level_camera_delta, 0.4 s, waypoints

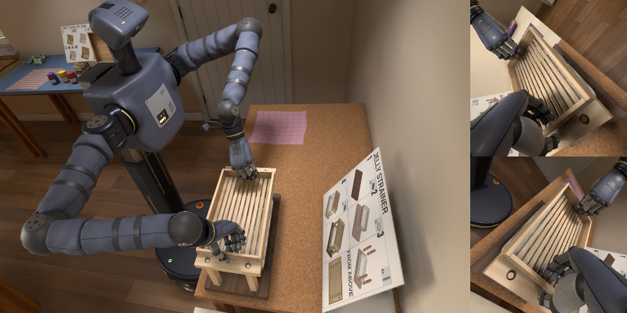R -138 722 384, 22 94 -27, 26 22 94, 23, tips 15 28 124, 21 66 125, 4 66 125, -12 66 122, -28 68 109. L -75 724 683, 31 94 15, 15 -20 97, 23, tips 15 -28 124, 21 -66 126, 4 -66 126, -13 -66 122, -28 -68 110. Base. Camera 917, -11 68 72, 99 16 0

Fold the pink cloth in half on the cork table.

R499462500500500500499t500500500i500500500m500500500r500500500l500500500 L499461501500500500501t500500500i500499500m500499500r500500500l500500500 B500500500
